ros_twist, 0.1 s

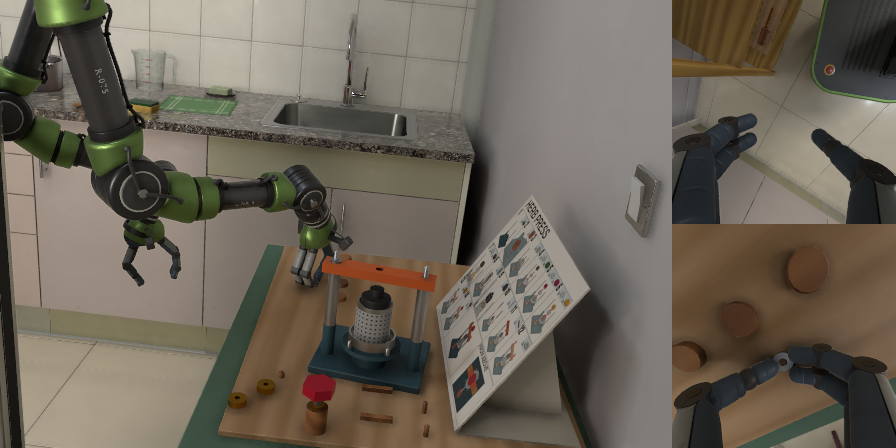R 541 -25 831, 0 0 -100, -74 -68 0, 9, tips 0 -14 129, 12 12 130, -12 12 131. L 232 229 741, 25 1 -97, -97 -5 -25, 59, tips 0 39 145, 12 -37 146, -12 -37 146. Base. Camera 155 -1387 1500, 28 89 -35, 96 -26 9

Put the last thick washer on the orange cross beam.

right_twist: {linear: {x: 0.000, y: 0.000, z: 0.000}, angular: {x: 0.00, y: 0.00, z: 0.00}}
right_gripper: {position: 0.000}
right_thumb: {thumb_x: 0.000, thumb_y: 0.000, thumb_z: 0.000}
right_index: {index_x: 0.000, index_y: -0.009, index_z: 0.001}
right_middle: {middle_x: 0.000, middle_y: 0.000, middle_z: 0.000}
left_twist: {linear: {x: 0.000, y: 0.000, z: 0.000}, angular: {x: 0.00, y: 0.00, z: 0.00}}
left_gripper: {position: 0.060}
left_thumb: {thumb_x: 0.000, thumb_y: 0.000, thumb_z: 0.000}
left_index: {index_x: 0.000, index_y: 0.000, index_z: 0.000}
left_middle: {middle_x: 0.000, middle_y: 0.000, middle_z: 0.000}
cmd_vel: {linear: {x: 0.000, y: 0.000}, angular: {z: 0.00}}
